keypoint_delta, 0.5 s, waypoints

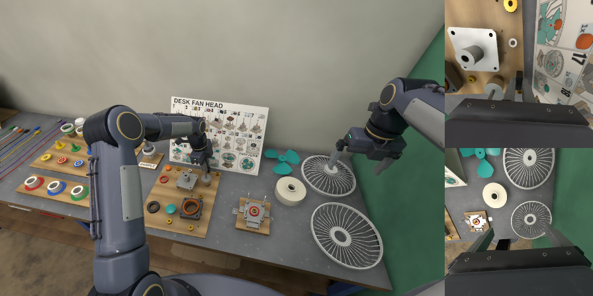R 371 427 346, 0 100 0, 98 0 -20, 110. L -71 661 535, 15 99 -5, 34 0 94, 13. Base. Camera 711, 0 71 70, 100 0 0

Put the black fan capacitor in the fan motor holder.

R500500499500500501500500501 L530349458495500489506500512 B500500500
